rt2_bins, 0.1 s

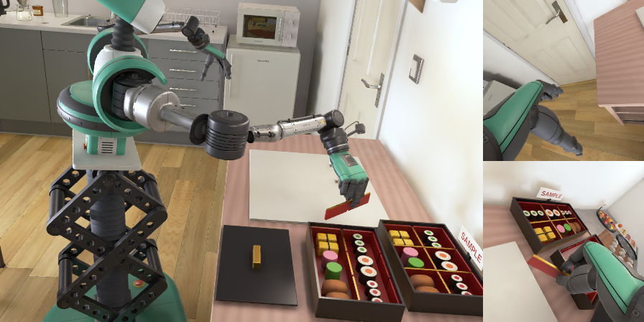R 579 -469 91, 2 -6 -100, 19 -98 6, 0, tips 15 41 124, 16 55 125, 6 45 64, -10 42 57, -22 41 52. L 423 339 211, 0 0 -100, -98 -18 0, 96, tips 15 12 123, 21 -106 124, 4 -106 125, -13 -107 122, -28 -104 102. Base. Camera -73 -1354 689, 32 85 -43, 95 -32 7

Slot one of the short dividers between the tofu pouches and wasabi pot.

0 120 111 129 129 128 114 255 128 128 128 128 128 128 128 128 128 128 128 128 128 128 128 128 128 128 128 128 128 0 128 128 128 128 128 128 128 128 128 128 128 128 128 128 128 128 128 128
